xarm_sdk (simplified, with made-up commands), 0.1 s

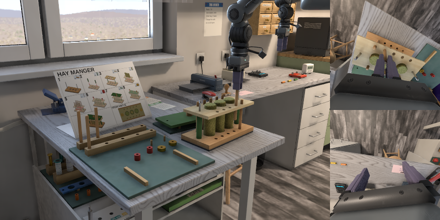R 254 -299 1042, 0 0 -100, 0 100 0, 94. L 198 532 970, -1 0 -100, 2 100 0, 11. Base. Camera -253 1688 1253, 55 -78 -30, -82 -57 0
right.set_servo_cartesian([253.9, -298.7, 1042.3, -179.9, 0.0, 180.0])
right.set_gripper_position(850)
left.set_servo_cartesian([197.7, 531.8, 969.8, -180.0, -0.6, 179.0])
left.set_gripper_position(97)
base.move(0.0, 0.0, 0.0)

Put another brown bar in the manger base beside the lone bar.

left.set_servo_cartesian([197.4, 531.2, 938.5, -180.1, -0.4, 179.0])
left.set_gripper_position(0)
base.move(0.0, 0.1, 0.0)
